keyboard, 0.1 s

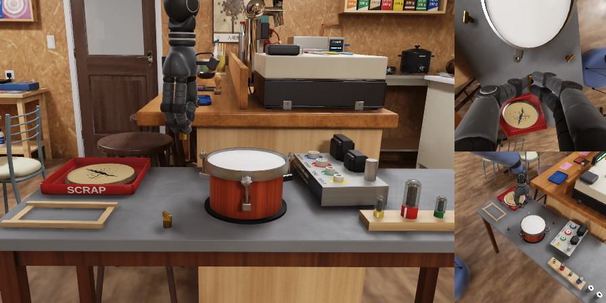R -101 182 884, -1 100 0, -36 0 -93, 1, tips 0 -13 176, 15 11 178, -15 9 178. Base. Camera 369, 0 27 96, 100 -1 0

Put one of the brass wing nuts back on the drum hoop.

> d7 f4 w9 q3 x1
